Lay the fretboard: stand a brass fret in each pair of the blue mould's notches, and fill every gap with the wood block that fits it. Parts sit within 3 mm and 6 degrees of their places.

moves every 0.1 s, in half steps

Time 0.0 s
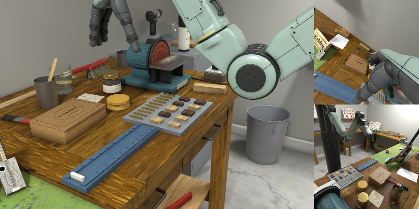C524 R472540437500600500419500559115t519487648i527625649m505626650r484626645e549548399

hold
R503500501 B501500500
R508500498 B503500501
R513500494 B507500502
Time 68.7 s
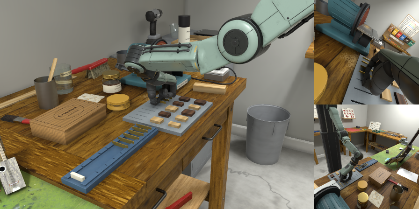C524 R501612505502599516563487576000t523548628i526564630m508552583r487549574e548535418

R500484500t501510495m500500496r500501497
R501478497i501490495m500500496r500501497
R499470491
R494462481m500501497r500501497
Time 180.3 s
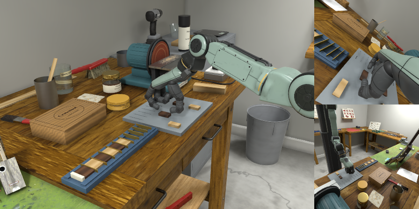C524 R504608477500600500415500552024t522526629i522586630m508552590r487549579e585560398

R499514498
R500510500
R500506500
hold
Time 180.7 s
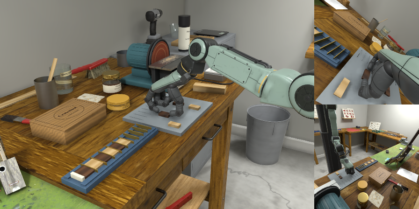C524 R504611477500600500415500552024t522526629i522586630m508552590r487549579e585561398

hold
Rt500504500i501497500
Rt500507500i501493500
Rt500510499i501490500
Rt500500499i500499499
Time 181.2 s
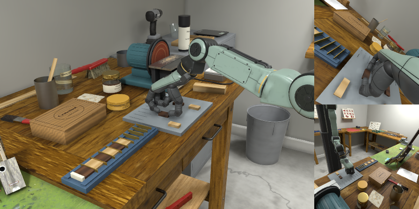C524 R504610477500600500415500552018t522530630i523582631m508552590r487549579e585561398

Rt500503498i500497498m500500498r500500498
Rt501506497i501494497m500499496r500500496
Rt501508497i501493497
Rt501509497i501491497m500500496r500500497
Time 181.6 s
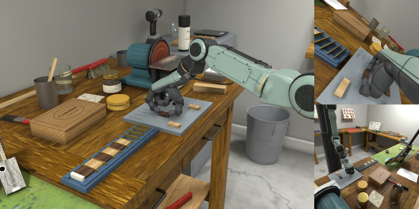C524 R504611477500600500415500552017t523530629i523582630m508551586r487549576e585561398

Rm500500496r500500497
Rm500500496r500500497
R500494500m500500496r500501497
R502486499m500500496r500501497
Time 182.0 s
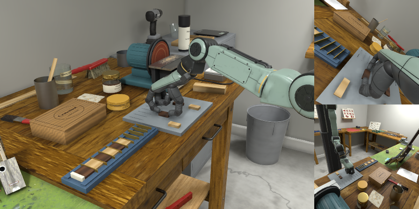C524 R504610477500600500415500552018t523530629i523582630m508552581r487549572e585561398

R498474497
R495464491498500501500m500501497r500501497
R483464475
R467478450495500503500
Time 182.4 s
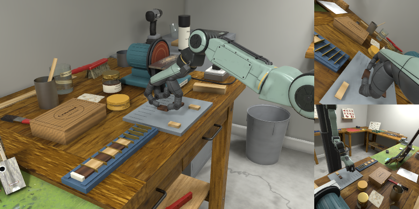C524 R502603474499600500415500552018t523530629i523582630m508553577r487551569e585561397

R454492432493500504500m500502499r500501499
R450498425493500504500
R450500425493500504500
R452500428491500505500
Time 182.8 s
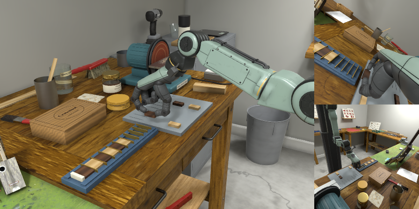C524 R493602460497600495415500552019t523530629i523582630m508554576r487551568e584562392

R454502427491500505500
R453500426493500504500
R456500431496498505500
R460502442498498504500
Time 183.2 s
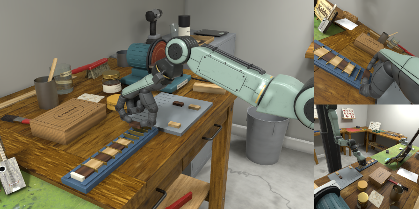C524 R481602442494599490415500552019t523530629i523582630m508554576r487551568e583562388

R471506457
R483510475498500501500
R494514490
R499512498
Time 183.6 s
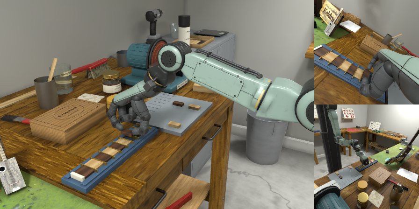C524 R477604435493599489415500552019t523530629i523582630m508554576r487551568e582562386

R500506500
hold
hold
hold
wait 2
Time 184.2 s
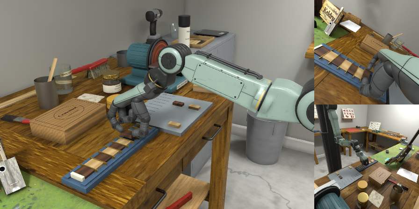C524 R477605435493599489415500552019t523530629i523582630m508554576r487551568e582562386

R501506502496500500500
R502510503492500502500
R503506505
R504502507500500500500
